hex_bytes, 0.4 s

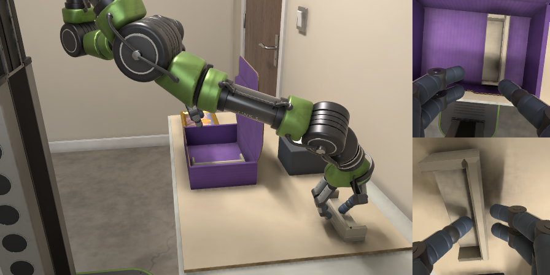R 270 483 668, -3 97 26, -100 0 -10, 19, tips 0 -18 146, 12 18 147, -12 18 147. L -29 368 917, 31 95 7, 13 3 -99, 36, tips 0 27 146, 12 -26 146, -12 -26 146. Base. Camera 1389, -1 42 91, 100 2 0

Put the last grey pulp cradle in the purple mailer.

7F87FA80E800800800F948008658008007A18018007A1801800800800800800800B6B800800800800800800800800800800800800
